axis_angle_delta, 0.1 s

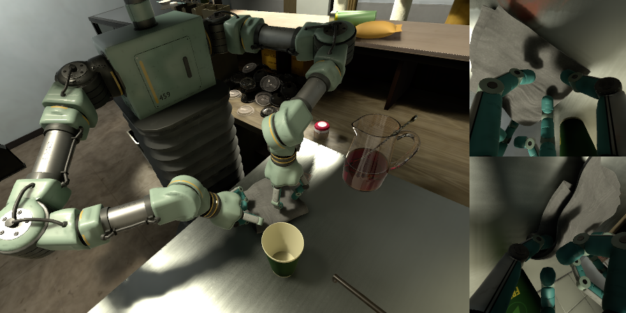R 450 -30 946, 11 59 -80, 14 78 60, 10, tips 0 0 146, 17 10 109, -17 10 108. L 470 75 963, 0 0 -100, 61 79 0, 39, tips 0 28 147, 24 -14 147, -24 -14 147. Camera 769 -218 1519, -65 35 -68, 59 79 -15

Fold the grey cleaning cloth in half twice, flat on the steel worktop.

right position: 0.0 0.0 0.0; rotation: -1.00 0.04 0.00 0.1; gripper: 1.0; thumb: 0.0 -0.1 0.0; index: 0.0 0.0 0.0; middle: 0.0 0.0 0.0
left position: 0.6 -0.6 -1.6; rotation: -0.18 -0.42 -0.89 0.7; gripper: 4.0; thumb: 0.0 0.0 0.0; index: 0.0 0.0 0.0; middle: -0.1 0.0 0.1
